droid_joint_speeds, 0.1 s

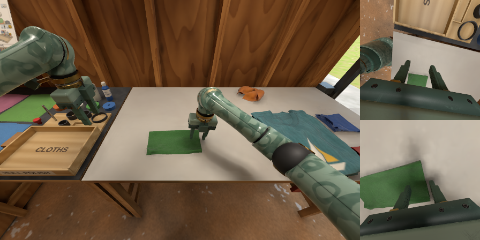R joints 69 15 -55 79 103 -126 -85, 558 -81 850, -1 11 -99, -1 -99 -11, 47. L joints 97 54 -71 98 140 -135 3, 514 310 1014, 1 0 -100, 100 0 1, 49. Torso joints 267. Base. Head 0 43. Camera 179 0 1307, 73 0 -68, 0 -100 0

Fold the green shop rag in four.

[-0.07, -0.02, 0.00, -0.04, -0.13, 0.09, -0.10, 0.57, -0.01, 0.00, 0.00, -0.01, -0.01, 0.00, -0.01, 0.55, 0.000, 0.000, 0.000, 0.00, 0.00, 0.00]
